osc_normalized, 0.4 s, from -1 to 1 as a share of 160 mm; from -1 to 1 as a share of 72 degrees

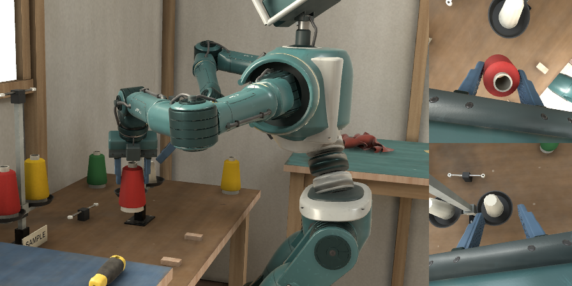R 395 -1 172, 65 2 -76, 13 -99 9, 57. L 387 241 167, 13 -31 -94, -91 -42 1, 55. Base. Camera -166 1551 550, 25 -95 -20, -96 -27 4

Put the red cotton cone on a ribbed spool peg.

[-0.151, -0.380, 0.154, -0.275, 0.213, 0.441, -0.64, 0.171, -0.366, 0.480, 0.002, -0.001, -0.094, 0.19, 0.000, 0.000, 0.000]
